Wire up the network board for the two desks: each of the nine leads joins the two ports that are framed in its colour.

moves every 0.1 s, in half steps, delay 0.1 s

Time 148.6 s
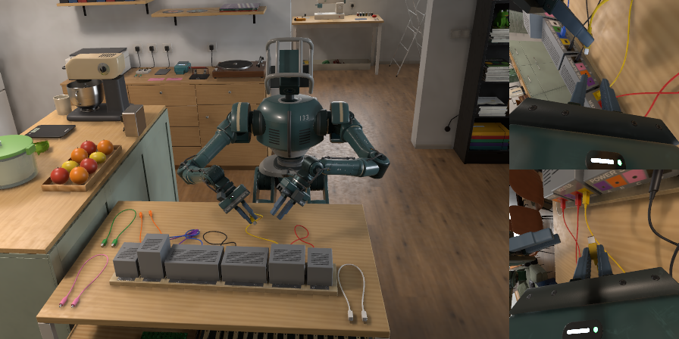C526 R487730604554574461416550479013e421715688 L511722596442574467572566520024e606696650

R378528460493538557500 L508506399451530444500
R388530461492536553500 L503508395453532440500
R404532462492530545500 L503510397456530435500
R431534464495520533500 L503516413463526443500
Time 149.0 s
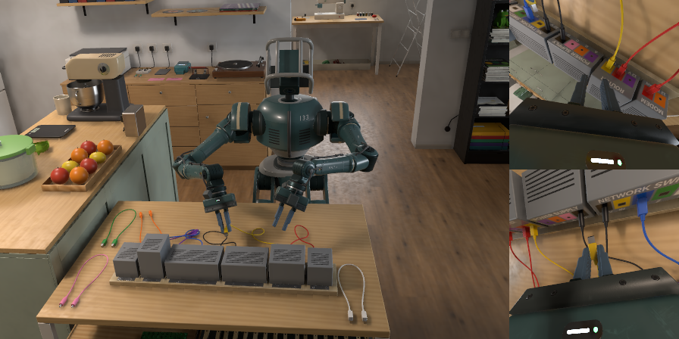C526 R462736595509585447401513502013e420711687 L513723575465580452594531484024e588687647

R457538467498512518500 L503526436474520458500
R480532474499506510500 L503534460484512475500
R493522485 L500538482
R499512492 L500534494498502496500
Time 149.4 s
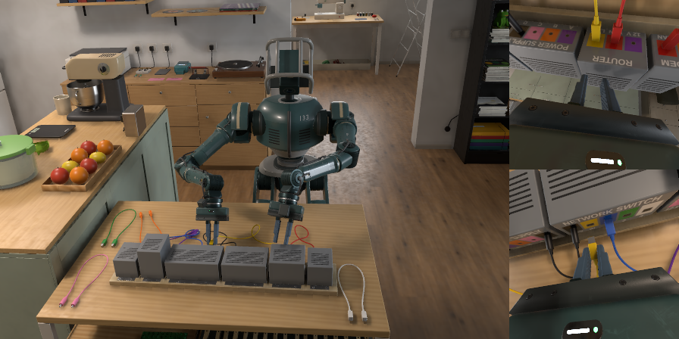C526 R454743589494584446401500510013e422712685 L514729563480579442595501469024e578687648

L500524498
L500526498
R500504496
hold
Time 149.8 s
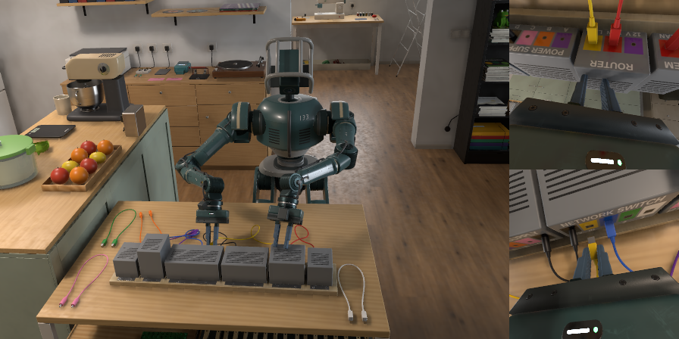C526 R454744588494583445401500510013e423712685 L513730563480578441595500468025e578688648

hold
R500502498
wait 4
R500506496
hold
R500504496
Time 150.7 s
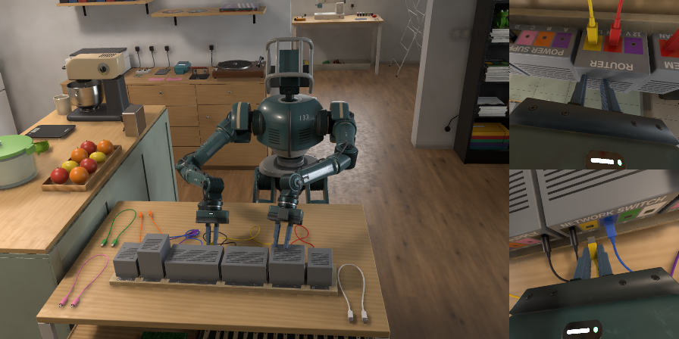C526 R454744588494583445401500510013e423712684 L513730563480578441595500468025e578688648

hold
hold
R497504488502498498500 L500536498
R496504478 L500544498
R496504476502498500500 L500552498e494516502
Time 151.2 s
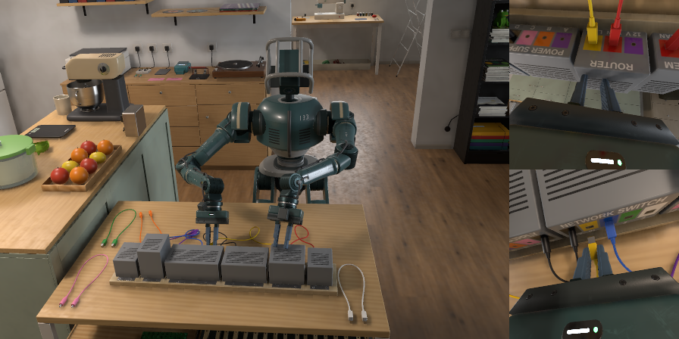C526 R453744587495584446400500510013e424712683 L513730563480578440595500468025e578688648

R498506478 L500560498e492516503
R496506478 L500562498
R496508478
R498508478
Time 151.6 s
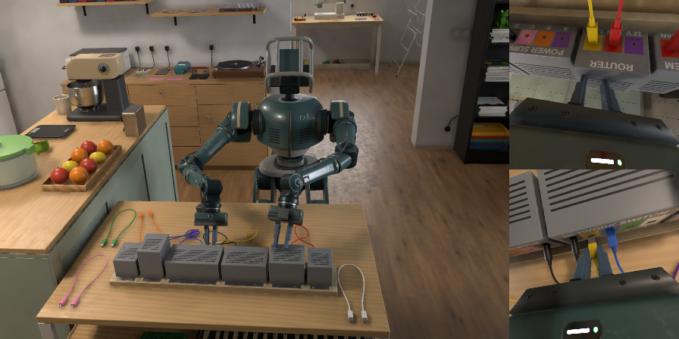C526 R453744583495584446400500509013e426711681 L513730563480576439595500468025e579687648

R498506476
R496506474
R496506474
R496506476
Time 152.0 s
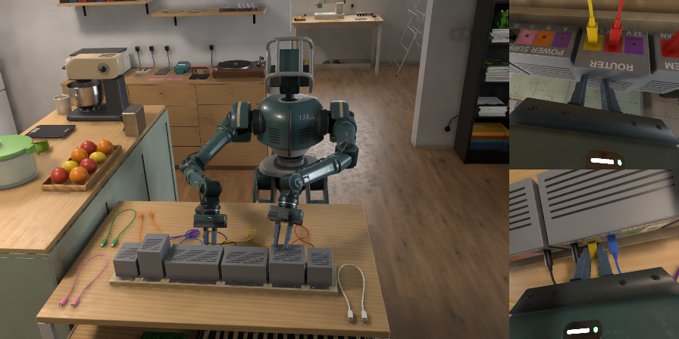C526 R453744581495585447400500509013e428711679 L513730563480576438595500468025e579688648

R496506480
hold
hold
R497504490
R500504496498500500510
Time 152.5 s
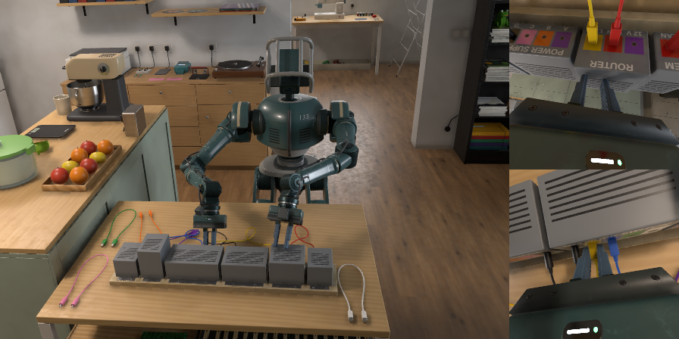C526 R453744581495585447400500509013e428711679 L513730563480576438595500468025e579687648

R500504498498500500509
hold
hold
R500506494 L500560498
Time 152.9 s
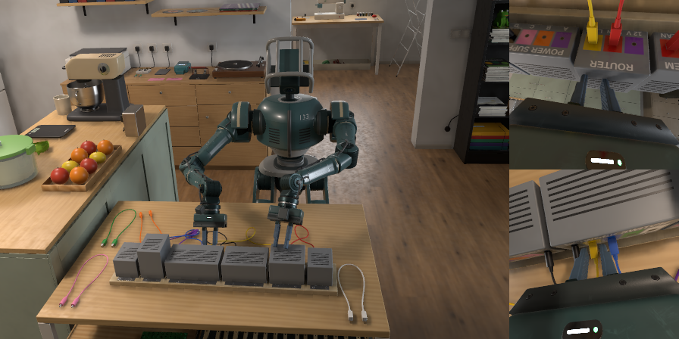C526 R453743581495584446400500509022e427711680 L513730563480576439595500468025e579687648

R500502498e494492500 L500554498
R498494502 L500542500
R497482512502502498500 L502520502
R494472525502506496503 L502492506
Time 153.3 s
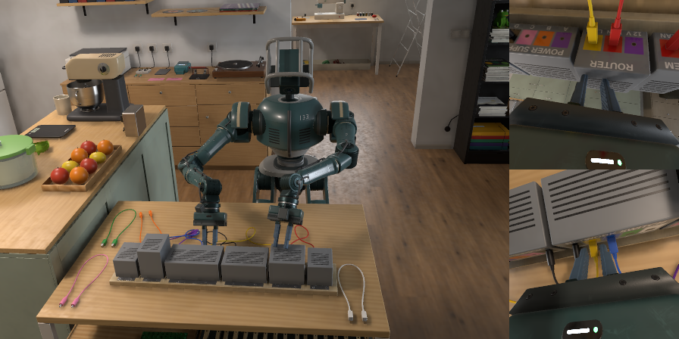C526 R452741583495584446400500509022e425710681 L513730563480578440595500468025e579687648

R483466542501518488500 L503458510
R467470561502530480500 L503424510
R446482579505548469500 L503422510
R431496590507562461500 L501436508
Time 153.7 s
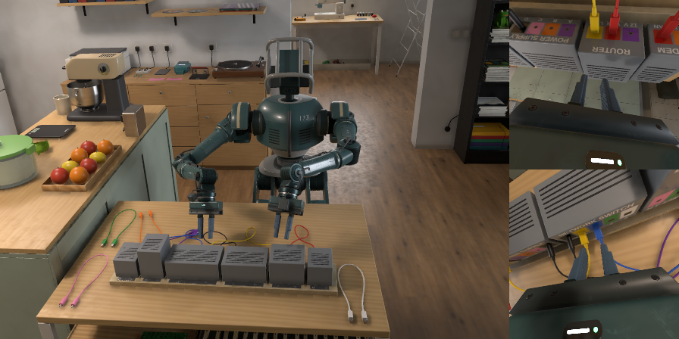C526 R446735595496586448406514531025e417709689 L514718565480579442595500468024e580681647

R422502597508570455500 L502456504
R416504599508574453500e440482597 L500472502
R414506599510576455500 L500490502
R416506599510578457500 L500498500
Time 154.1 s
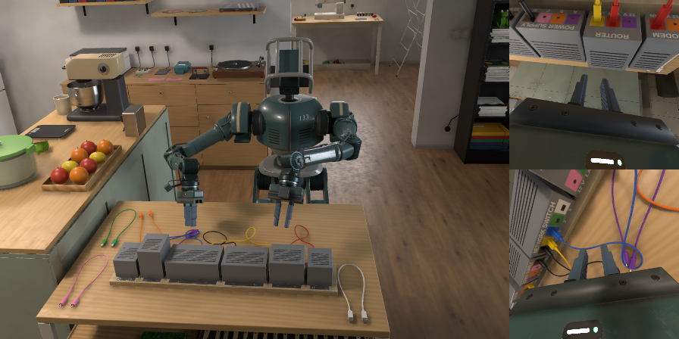C526 R428736616499589455444537574025e404706710 L514711566480579442595500469024e580678647

R418504597511578459500
R418504597511578459500
R418504597513578461500
R420504597513578463500
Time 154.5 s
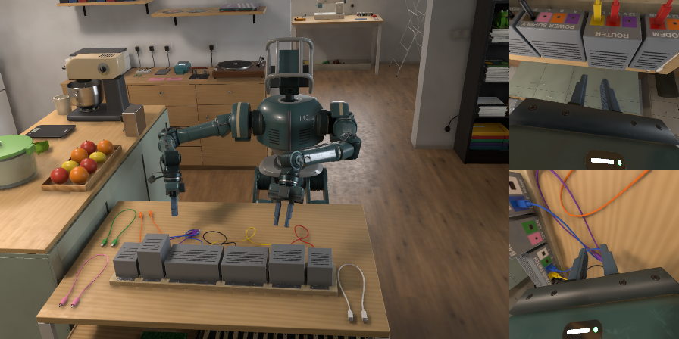C526 R410737637503592461505538592025e397689732 L514711565480579442595500469024e580678647

R418502597513580465500e508346572
R416502599515582467500e521374556
R414502599515582467500
R418504597515578469500
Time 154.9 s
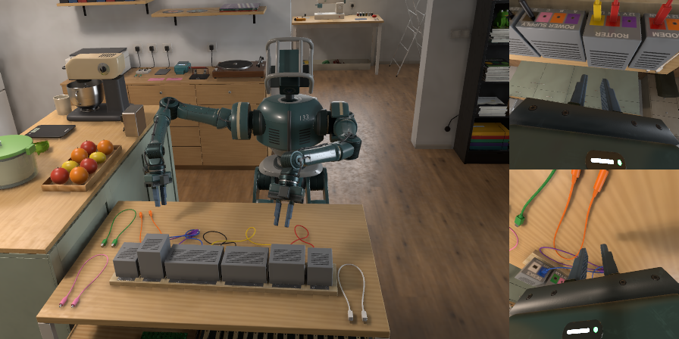C526 R393738658506595469565520573025e400662746 L514711565480579442595501469024e580678647

R427504586514570473500
R438504571512560479500
R458502550509542485500
R476502530505524492500
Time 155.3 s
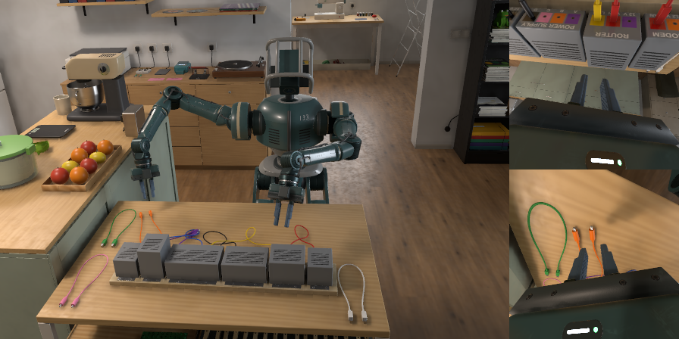C526 R379739673509596473592502539025e403655751 L514711565480579442595500469024e580678647

R489502515504512496500
R494502504
hold
hold
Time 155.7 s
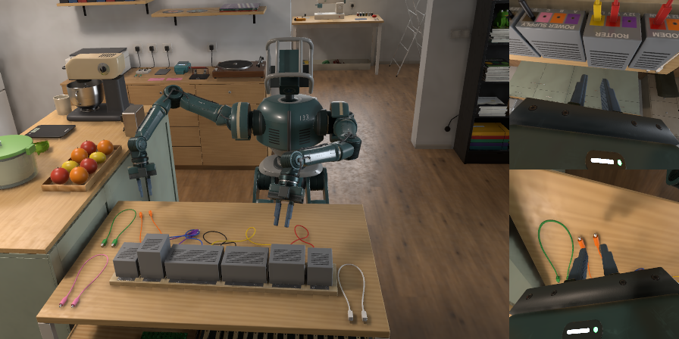C526 R378739675510596474594500534025e403655751 L514711565480579442595500469024e580678647

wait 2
R502500502
R502498502
R502498502
hold
